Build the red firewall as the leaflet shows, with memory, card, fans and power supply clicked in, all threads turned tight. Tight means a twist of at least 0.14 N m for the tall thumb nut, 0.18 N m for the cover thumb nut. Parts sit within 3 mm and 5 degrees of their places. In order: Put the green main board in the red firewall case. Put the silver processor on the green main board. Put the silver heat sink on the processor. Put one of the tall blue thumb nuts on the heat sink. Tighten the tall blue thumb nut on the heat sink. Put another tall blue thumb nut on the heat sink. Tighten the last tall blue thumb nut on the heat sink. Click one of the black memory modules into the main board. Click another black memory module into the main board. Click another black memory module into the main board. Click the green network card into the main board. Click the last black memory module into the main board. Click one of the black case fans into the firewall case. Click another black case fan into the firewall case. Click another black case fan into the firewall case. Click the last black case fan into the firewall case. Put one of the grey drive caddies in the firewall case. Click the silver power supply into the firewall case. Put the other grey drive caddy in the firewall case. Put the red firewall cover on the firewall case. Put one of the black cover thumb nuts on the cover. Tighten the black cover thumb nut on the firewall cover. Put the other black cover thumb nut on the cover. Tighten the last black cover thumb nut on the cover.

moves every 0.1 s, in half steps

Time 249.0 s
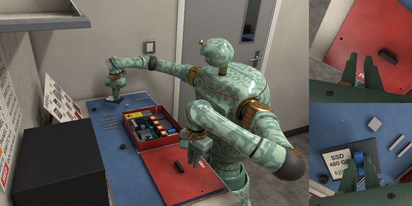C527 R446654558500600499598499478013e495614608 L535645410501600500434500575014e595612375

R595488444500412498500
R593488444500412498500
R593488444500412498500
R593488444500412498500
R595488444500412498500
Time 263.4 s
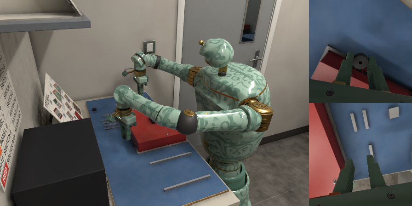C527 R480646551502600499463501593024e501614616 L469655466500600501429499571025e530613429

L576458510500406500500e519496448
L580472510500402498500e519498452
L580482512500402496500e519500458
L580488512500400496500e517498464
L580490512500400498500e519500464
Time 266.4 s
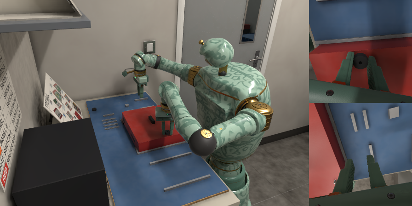C527 R480646551502600500463501593024e501614616 L515655473500600501400500504025e541618408

L502500500500612500500
L502500500500612500500
L502500500500612500500
L502500500500612502500
L502500500500612502500e504480498
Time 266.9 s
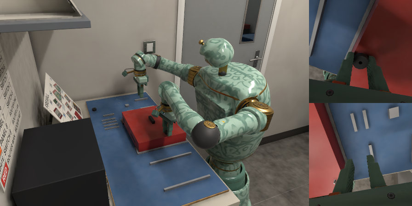C527 R480646551502600499463501593024e501614616 L515655473500600501453500588025e542610407

L502500500500612502500
L502500500500614502500
L502500500500614502500
L502500500500612502500
L502500500500612500500
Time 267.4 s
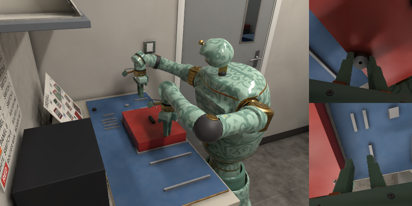C527 R480646551502600500463501593024e501614616 L515655473500600501553499585025e543604406

L502500500500612500500
L502500500500612502500
L502500500500612500500
L502500500500612500500e502490502
L502500500500612502500
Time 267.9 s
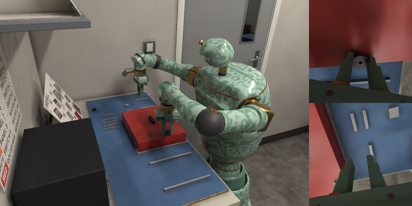C527 R480646551502600499463501593024e501614616 L515655473500600501600500496025e545599407

L502500500500614500500
L502500498500612500500
L502498498500612500500
L502498498500612500500
L502498498500612500500
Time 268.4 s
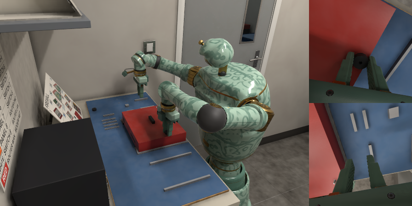C527 R480646551502600499463501593024e501614616 L515655473500600501546500411025e546594408

L502498498500604500500
L502498498500566500500
L502498498500524500500
hold
hold
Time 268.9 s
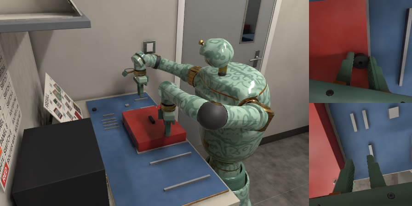C527 R480646551502600499463501593024e501614616 L515655473500600501507501400025e546593408

L502498500500454500510
L502498502500408500508
L500498502500390500500
L500498502500388500500
L500498502500390502500
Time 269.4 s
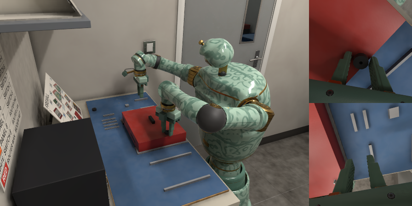C527 R480646551502600499463501593024e501614616 L515655474500600501580500440033e545595408

L502498500500390502500e496524492
L500500500502390500500
L500500500502390500500
L500498500500390500500
L502498500500390500500
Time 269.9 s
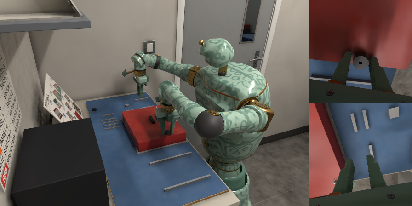C527 R480646551502600499463501593024e501614616 L515655473500600501593500537033e544600407

L502500500500390500500
L500500500500390500500
L500498500500390500500
L502500500500390500500
L502500500500390500500
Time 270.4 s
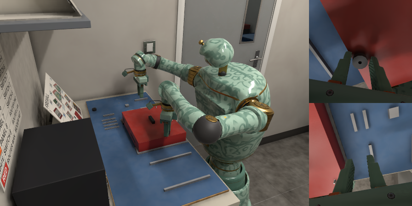C527 R480646551502600499463501593024e501614616 L515655473500600501516499599033e543605407

L500500500500388500500
L500498500500390500500
L502500500500390500500
L502500500500390500500
L502500500500390500500
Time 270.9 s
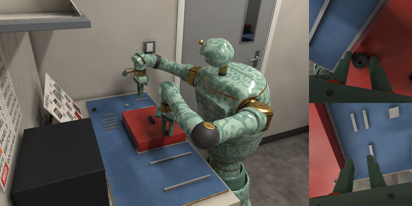C527 R480646551502600499463501593024e501614616 L515655473500600501423500564033e542611407

L500498500500390500500e494532504
L502498500500390500500
L502500500500390500500
L502500500500390500500
L502500500500390500500
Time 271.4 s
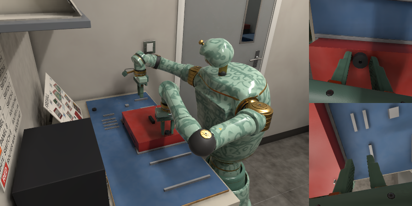C527 R480646551502600499463501593024e501614616 L515655473500600500406500467033e540619408

L502500500500390500500
L502500500502390500500
L502500500502398500500e496536510
L502498500500436498500
hold
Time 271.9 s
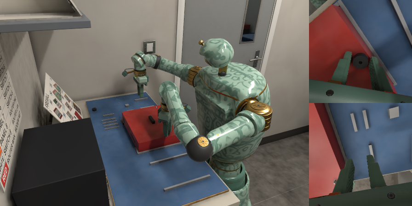C527 R480646551502600500463501593024e501614616 L515655473501600501459501409033e539627410

hold
hold
L500500500500548502467
L500502500500594502500
L500502500500612500500
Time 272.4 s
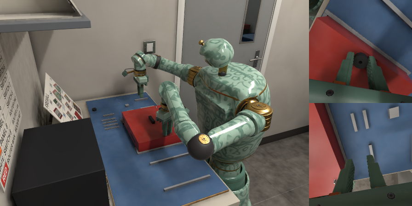C527 R480645551502600500463501593024e501614616 L515655473500600501423501436024e540624409

L500502500498614500500
L500502500498614502500e504474494
L500502500500614500500
L500502500500614500500
L500502500500614502500
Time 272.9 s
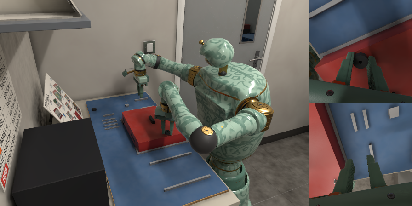C527 R480645551502600499463501593024e501614616 L515655473501600501407500536024e541616407

L500502500500612502500
L500500502500614502500
L500500502500614502500
L500500502500614502500
L500500502500614502500e504482498
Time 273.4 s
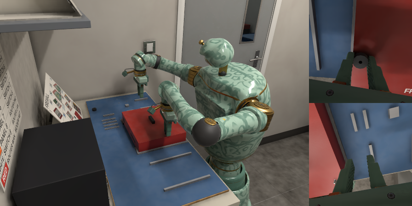C527 R480645551502600500463501593024e501614616 L515655473500600500485500599024e542607407

L500500502500614502500
L500500502500614502500
L500500502500612502500
L500500502500612500500
L500500502500614500500
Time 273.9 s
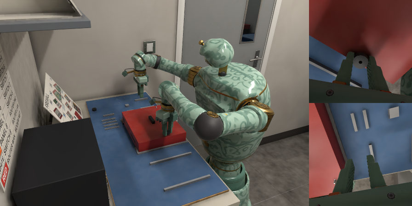C527 R480645551502600500463501593024e501614616 L515655473500600500579500561024e544601407

L500500502500614500500
L500502502500614500500
L500502502500614500500
L502502502500612500500
L502502502500612500500
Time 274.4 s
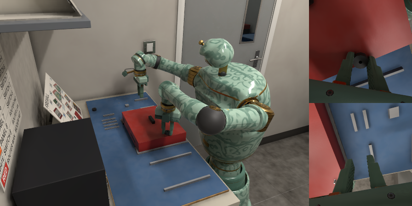C527 R480646551502600500463501593024e501614616 L515655473500600501592500461024e545596407

L502502502500614500500e502494500
L502502502500614500500
L502502502500614500500
L502502502500612500500
L502502502500614500500
